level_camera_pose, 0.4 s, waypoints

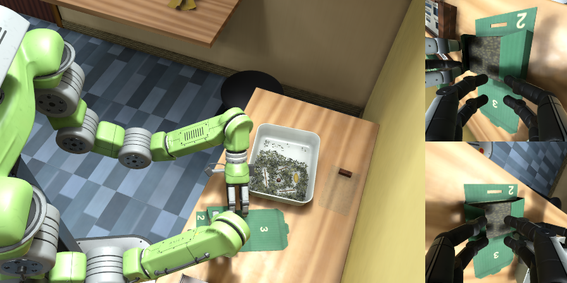R 23 1050 484, -2 90 44, -4 -44 90, 25, tips 18 -20 147, 18 20 147, -18 20 147, -18 -20 147. L 67 1073 561, 3 80 -60, -4 60 80, 23, tips 18 19 146, 18 -20 147, -18 -20 147, -18 20 147. Base. Camera 1907, 0 80 60, 100 0 0
R506762371498590544496456590025t500500500i500500500m500500500r500500500 L517768390503580440496560580023t500500500i500500500m500500500r500500500 B500500500

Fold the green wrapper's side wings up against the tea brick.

R502764375499600507495493600025 L517768390504580440496560580029t500505502
